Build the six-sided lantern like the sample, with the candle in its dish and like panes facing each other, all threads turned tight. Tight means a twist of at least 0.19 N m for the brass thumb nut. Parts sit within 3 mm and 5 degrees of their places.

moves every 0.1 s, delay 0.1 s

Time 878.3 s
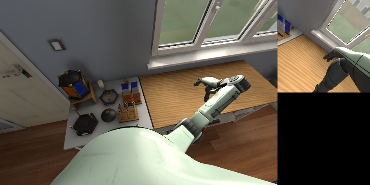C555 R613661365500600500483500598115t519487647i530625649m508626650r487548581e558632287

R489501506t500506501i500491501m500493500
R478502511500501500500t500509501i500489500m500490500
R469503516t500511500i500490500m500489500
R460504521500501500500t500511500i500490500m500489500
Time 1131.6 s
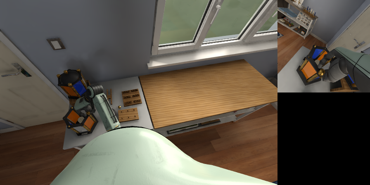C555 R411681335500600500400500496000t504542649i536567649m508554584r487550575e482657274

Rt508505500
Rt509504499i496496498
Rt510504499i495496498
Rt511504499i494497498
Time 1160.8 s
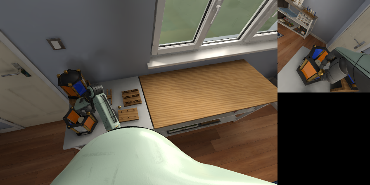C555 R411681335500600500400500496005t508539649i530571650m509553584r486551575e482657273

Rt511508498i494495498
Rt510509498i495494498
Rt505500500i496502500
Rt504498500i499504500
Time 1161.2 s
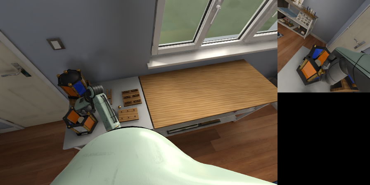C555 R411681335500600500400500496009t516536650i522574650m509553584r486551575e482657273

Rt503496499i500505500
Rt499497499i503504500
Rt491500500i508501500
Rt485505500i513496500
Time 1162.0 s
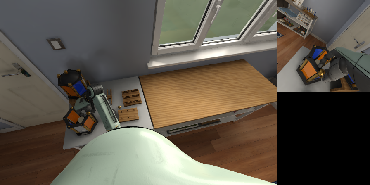C555 R411681335500600500400500496003t501540650i538571650m509553584r486551575e482657273

Rt508510499i494491497
Rt509505500i496495498
Ri497496498
Rt510504500i496496499
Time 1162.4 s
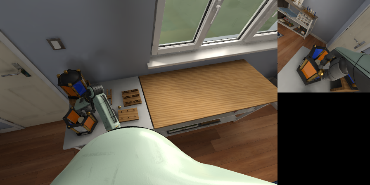C555 R411681335500600500400500496000t504543649i534568650m509553584r486551575e482657273

Rt511504499i495497498
Rt512504499i494497498
Rt512505498i493496497
Rt512506498i493495498
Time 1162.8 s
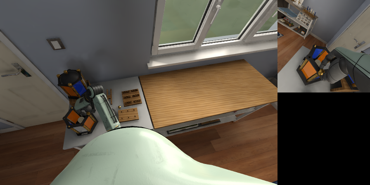C555 R411681335500600500400500496005t509538649i529572650m509553584r486551575e482657273

Rt511508498i494494498
Rt510509498
Rt504499500i498503500
Rt502496500i499505500
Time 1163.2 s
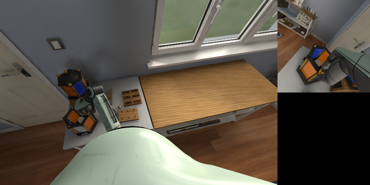C555 R411681336500600500400500496009t517535650i521574650m509553584r486551575e482657273

Rt500496500i501505500
Rt495499500i506503500
Rt488503500i512498500
Rt484508500i514493500
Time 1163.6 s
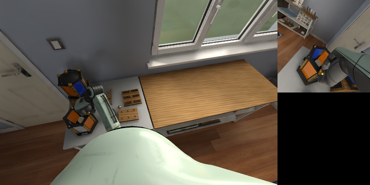C555 R411681335500600500400500496015t515532650i525579650m509553584r486551575e482657273

Rt488509499i511491500
Rt496509499i504492499
Rt504509499i498491498
Rt508510500i495491498
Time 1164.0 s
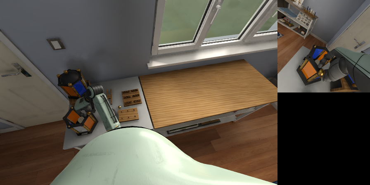C555 R411681335500600500400500496000t503542649i537568649m509553584r486551575e482657273

Rt509506500
Ri496496499
Rt509504499i496496498
Rt510504499i495497498
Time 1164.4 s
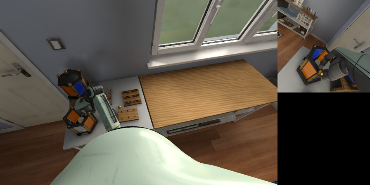C555 R411681335500600500400500496000t505542649i534568650m509553584r486551575e482657273

Rt511504499i494497498
Rt512505499i493497498
Rt512506498i493496498
Rt512507498i494494498
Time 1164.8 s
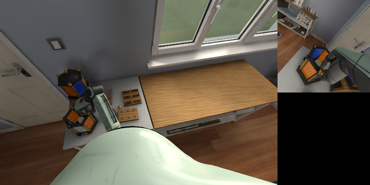C555 R411681335500600500400500496006t510538650i527572650m509553584r486551575e482657273

Ri496494498
Rt506500500i497502500
Rt504497500i498505500
Rt503496500i500506500
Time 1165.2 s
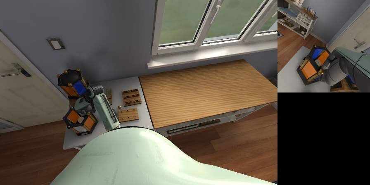C555 R411681335500600500400500496011t517534650i521576650m509553584r486551575e482657273

Rt498498500i504504500
Rt491501500i510500500
Rt485506500i514494500
Rt485509500i513491500
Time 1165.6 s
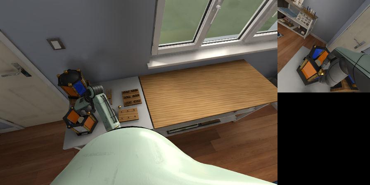C555 R411681335500600500400500496014t513533650i528579650m509553584r486551575e482657273

Rt492509500i507491500
Rt501509500i500492499
Rt507510500i495491498
Rt508509500i494491498
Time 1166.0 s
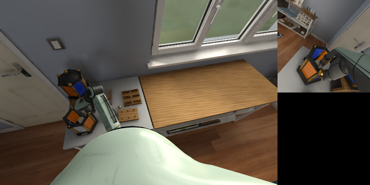C555 R411681335500600500400500496000t503542649i537568650m509553584r486551575e482657273

Rt508506500i496495499
Rt509505499i496496498
Rt510504499i495497497
Rt511504499i494497498
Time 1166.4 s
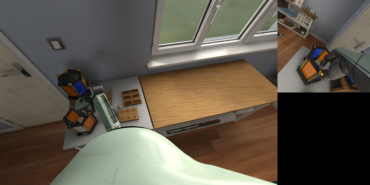C555 R411681335500600500400500496001t505541649i533569650m509554584r486551575e482657273

Rt512504499i493497498
Rt513505499i494496498
Rt513506498i494495497
Rt513507498i495494498
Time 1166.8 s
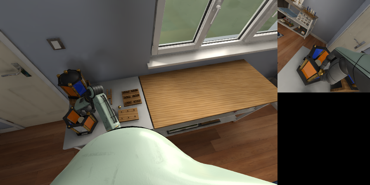C555 R411681335500600500400500496006t510538649i526573650m509553584r486551575e482657273

hold
Rt507498500i498504500
Rt504496500i499506500
Rt501496500i502505500
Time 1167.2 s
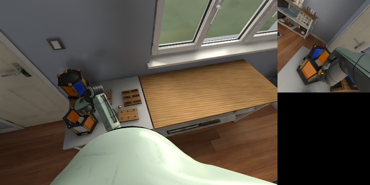C555 R411681336500600500400500496011t517534649i521576650m509553584r486551575e482657273

Rt493499500i507502500
Rt487504500i513496500
Rt484508500i514492500
Rt490509500i510491500
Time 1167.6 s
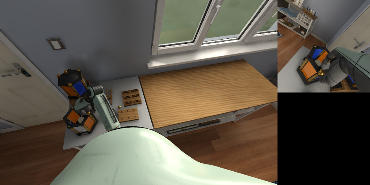C555 R411681335500600500400500496012t508534649i531577650m509553584r486551575e482657273

Rt498509499i503492499
Rt506510499i497491498
Rt508510500i494491498
Rt508505501i495495499
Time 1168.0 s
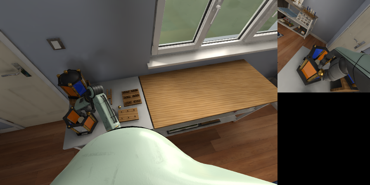C555 R411681335500600500400500496000t503543649i536567649m509553584r486551575e482657273

Rt508505500
Rt510504499i496496498
Rt511504499i495497498
Rt513504499i494497498
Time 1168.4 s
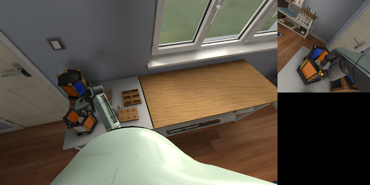C555 R411681335500600500400500496000t505542649i533568650m509553584r486551575e482657273

Rt513504499i493497498
Rt514505499i493496498
R501500499500500500500t514505499i494495498
Rt514506499
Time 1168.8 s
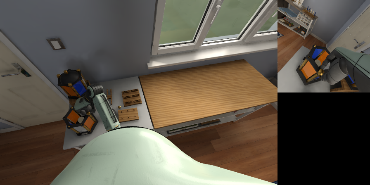C555 R411681336500600500400500496005t508540648i525573650m509553584r486551575e482657273

Rt511505499i499494498
Rt509499500i499500499
Rt507494501i499505500
Rt506494501i499505500
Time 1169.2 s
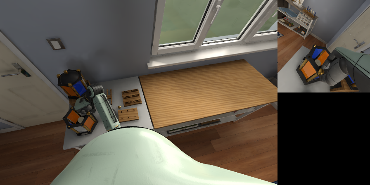C555 R411681336500600500400500496011t516535649i521576650m509553584r486551575e482657273

Ri500504500
hold
hold
hold
Rm500500502r500500501
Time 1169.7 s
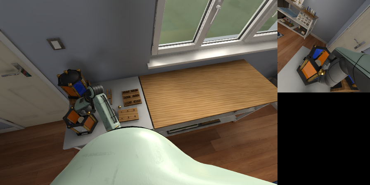C555 R411681335500600500400500496016t519531650i521580650m509553584r486551575e482657273

Rt501500499i499501500m499500503r500498504
Rr500498504
Rm499500503r500498504
Rt500496500i499504500m500500502
Ri499504500
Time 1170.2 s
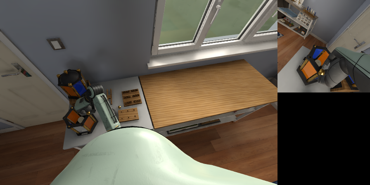C555 R411681335500600500400500496017t519531649i520581650m508553588r487549579e482657273

Rt500496500m500499502
hold
hold
R500499500
R500494500
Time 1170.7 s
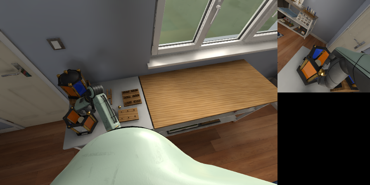C555 R411681335500600500400500496022t519527649i520585650m508552590r487548580e482657273

R501488500
R504484499
R509483497500499500500
R519490493500498500500
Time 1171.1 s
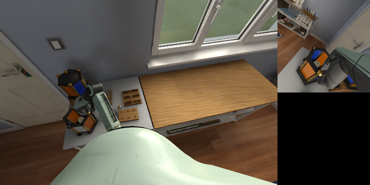C555 R413676335500600500400500496022t519527649i520585650m508552590r487548580e481656274

R527500490500498500500
R531511489500497500500
R532521489499496499500
R534530489499496499500
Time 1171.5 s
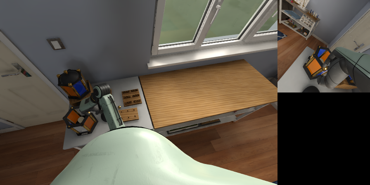C555 R424677331499600500400499492022t519527649i520585650m508552590r487548580e486658270

R536535488500496500500
R537536487500496500500
R537535486500496499500
R537535487500496499500
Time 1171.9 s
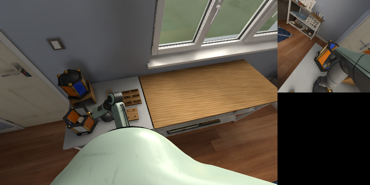C555 R440692325499600500401499486022t519527649i520585650m508552590r487548580e494662258

R536535488500496499500
R533533489500496499500
R528530490500497499500
R517526494500498499500
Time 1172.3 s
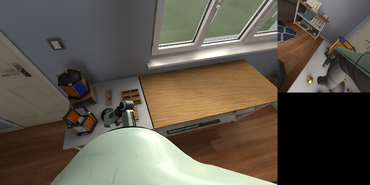C555 R455707320499600500402499480022t519527649i520585650m508552590r487548580e498663248

R508522497
R503515499
R500508500
hold
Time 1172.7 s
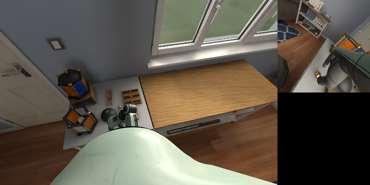C555 R459716318499600500402499479022t519527649i520585650m508552590r487548580e499663245

R500500500
hold
hold
R500504500
R500509500
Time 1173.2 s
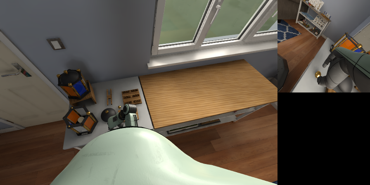C555 R459717318500600500402500479022t519527649i520585650m508552590r487548580e499663245

R500514500
R500517500
R500514500
R500509500
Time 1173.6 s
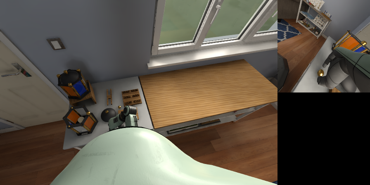C555 R459723318500600500402500479022t519527649i520585650m508552590r487548580e499663245

R500504500
hold
Rt500503500i500499500
Rt500506500i500496500
hold
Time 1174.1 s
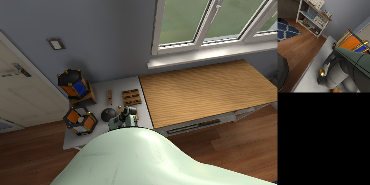C555 R459724319500600500402500479022t519527649i520585650m508552590r487548580e499663245

Rt500506500i500495500
Rt500505500i500495500
Rt500505500i501495500
R500502500t500505500i501494500
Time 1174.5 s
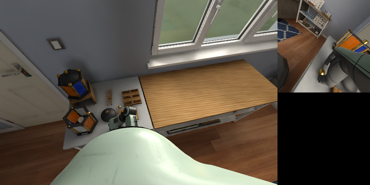C555 R459724319500600500402500479015t519532649i520581650m508552590r487548580e499663245

Rt500505500i501494500
Rt500506500i500494500
Rt500501500i501493500
Rt501504498i501494498m500500499r500500499
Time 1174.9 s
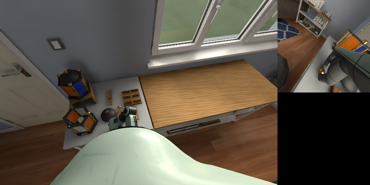C555 R459724319499600500402499479010t519536649i521578651m508552590r487548580e499663245

Rt501508497i501491497m500500497r500500497
R501502500t501510497i501491497m500500496r500500496
R501497500m500500496
R499490500m500500496r500500497
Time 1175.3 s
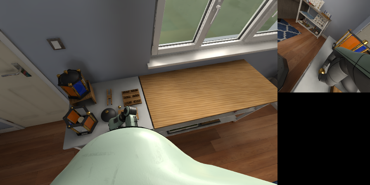C555 R459724318499600500402499479008t520537648i521576650m508552587r487549577e499663245

R494481502500501500500t500508498m500500496r500500497
R487474505500503500500m500500496r500500497
R479468508500505500500m500500496r500501497
R472464509500506500500m500500496r500501497
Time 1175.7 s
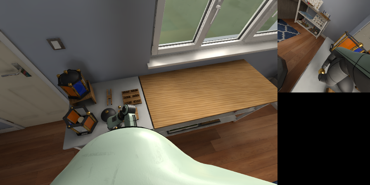C555 R456716320500600500402500481008t520537648i521576650m508553582r487549574e499663246

R469462510500507500500
R469462511500507500500m500500497r500501497
R470462511500507501500
R469462511500507501500m500501498r500501497
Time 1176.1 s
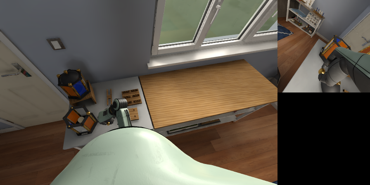C555 R441698325501600500400501492008t519537648i521576650m508553578r487550570e496662254

R469462511500507501500
R469463511500507500500
R471466510500507500500
R472470510500506501500
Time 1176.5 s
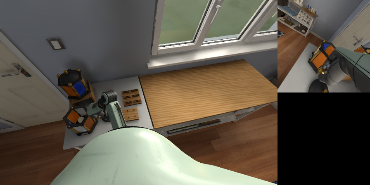C555 R429683329501600500400501502009t519537648i521576650m508554576r487551567e491661262

R471480510500505501500
R468490511500505501500
R461494514500506501500
R455496516500507500500
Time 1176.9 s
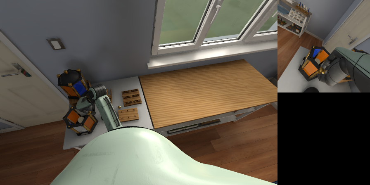C555 R416674334500600500401500510009t519537648i521576650m508554576r487551567e484658270

R452497516500507500500
R453497516501507501500
R454496516501507501500
R456496515501507501500
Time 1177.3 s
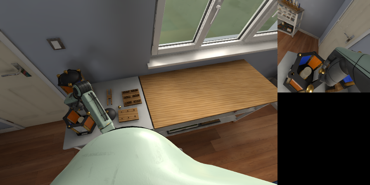C555 R396673341501600499402501521009t519537648i521576650m508554576r487551567e473653278

R464498513501506501500
R473502510501504501500
R484508506
R493513503501501501500
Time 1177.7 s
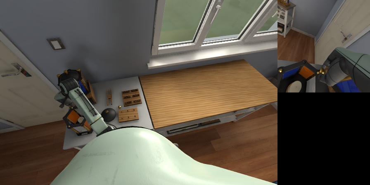C555 R380672347501600499404501529009t519537648i521576650m508554576r487551567e463647284

R499513501
R500508500
hold
hold
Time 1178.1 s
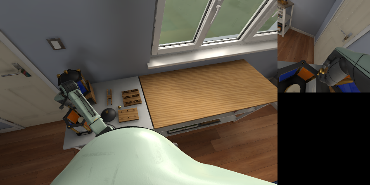C555 R377677347500600500405500530009t519537648i521576650m508554576r487551567e463647283

hold
R501501500
R502503500
R503505500
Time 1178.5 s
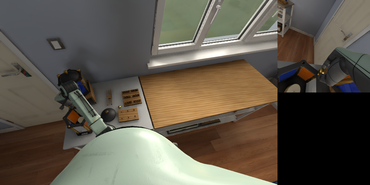C555 R377677347500600500405500530009t519537648i521576650m508554576r487551567e463648283

R502505500
R501505499
R500506499
R500505500
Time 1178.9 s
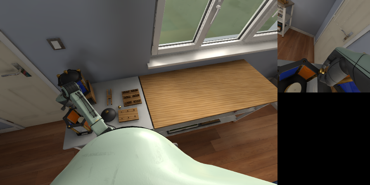C555 R378680347500600500405500530009t519537648i521576650m508554576r487551567e464648282

R500504500
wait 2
Rt501507498i501493498m500500501r500500501
Rt500498500i500502500m500500502r500499502
Rt499495500i500505500m500500503r500499503
